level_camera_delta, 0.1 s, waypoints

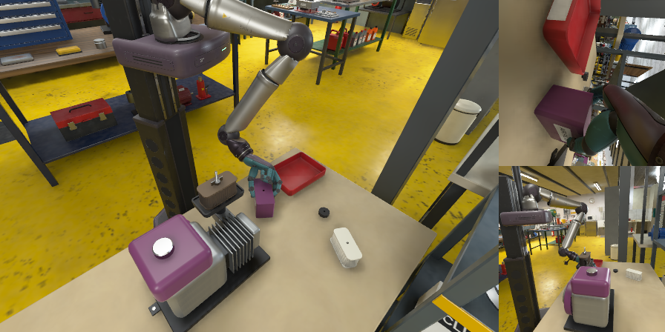R 58 616 554, 6 59 -81, 100 0 7, 54, tips 15 9 124, 24 78 125, 7 78 125, -10 42 57, -22 41 51. Base. Camera 674, 1 67 75, 100 -1 0

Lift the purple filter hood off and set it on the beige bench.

R500502500499500499509t500494500i500506500m500506500r500500500l500500500 B500500500
